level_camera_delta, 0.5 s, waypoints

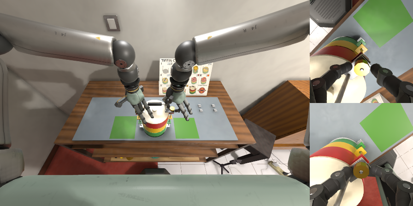R 95 466 328, 0 100 -1, 83 0 -56, 30, tips 0 -25 145, 23 94 136, 0 23 147, -23 95 135. L -97 466 324, 0 100 0, -69 0 73, 30, tips 0 25 144, 23 -95 136, 0 -23 147, -23 -97 134. Base. Head 0 52. Camera 698, 0 79 61, 100 0 0

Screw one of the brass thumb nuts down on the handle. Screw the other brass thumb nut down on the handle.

R500501500500489500501t500500500i500508494m500500500r500507494 L500501500500489500501t500500501i500493494m500500500r500494495 B500500500 E501500
